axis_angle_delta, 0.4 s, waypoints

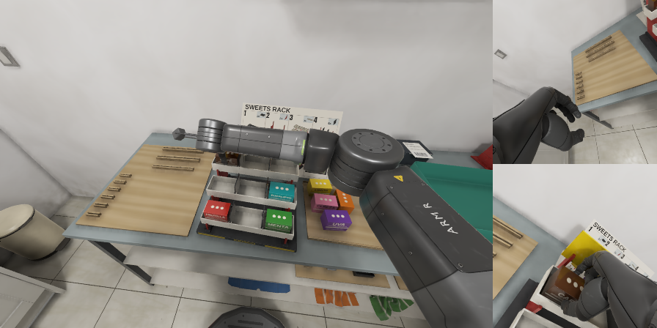R 561 119 203, 19 -2 -98, 98 -11 19, 31, tips 16 15 124, 16 78 125, 6 45 63, -10 43 56, -22 42 51. L 167 480 291, 0 0 -100, -96 -29 0, 18, tips 13 -29 124, 21 -62 125, 4 -62 125, -10 -40 66, -22 -39 60. Base. Camera 86 11 609, 73 7 -68, 9 -100 0

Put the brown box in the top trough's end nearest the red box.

right position: -0.5 0.0 2.8; rotation: -0.40 -0.75 -0.53 0.6; gripper: 3.7; thumb: 0.0 -0.5 0.0; index: 0.0 0.3 0.0; middle: 0.0 0.0 0.0; ring: 0.0 -0.1 -0.1; little: 0.0 0.0 0.0
left position: 0.0 0.0 0.0; rotation: 0.29 0.21 -0.93 0.6; gripper: 1.8; thumb: 0.1 0.0 0.0; index: 0.0 0.0 0.0; middle: 0.1 -0.1 0.0; ring: 0.0 0.0 0.0; little: 0.0 0.0 0.0
base: 0.0 0.0 0.0
